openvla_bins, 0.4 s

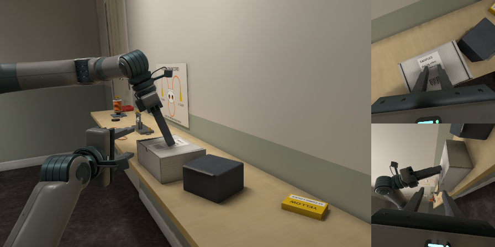R -157 53 774, 26 -16 95, -5 98 18, 60. L -52 53 898, 39 88 27, 21 21 -96, 30. Base. Camera 336, -4 -98 -21

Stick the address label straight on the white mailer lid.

128 128 128 128 128 128 119 103 135 117 128 128 128 60 128 128 128
